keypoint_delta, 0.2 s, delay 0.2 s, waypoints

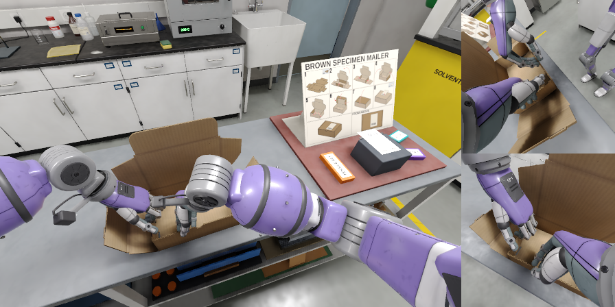R -114 485 215, -16 90 -40, -35 33 88, 2, tips 16 38 123, 22 55 125, 4 56 124, -12 56 121. L -250 497 236, -31 95 -10, -89 -32 -31, 0, tips 64 -95 80, 23 -79 104, 5 -85 112, -13 -78 105. Base. Head -17 46. Camera 561, 0 72 70, 100 0 0

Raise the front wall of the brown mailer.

R543455514523504498493509529t499487501i500514500m500513500r500511500 L500506502496498495496499495t500500500i501498502m500500500r499499501 B499500500 E504500
